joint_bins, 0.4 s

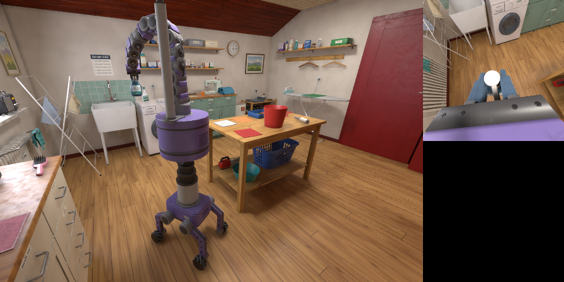R joints -6 1 4 30 108 -13 93, 547 -97 491, 59 -45 -67, -59 -81 1, 30. Torso joints 183. Base. Camera -725 880 553, 47 -80 -38, -87 -50 -1

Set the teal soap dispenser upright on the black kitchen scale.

128 128 128 128 128 128 128 40 128 223 86 96
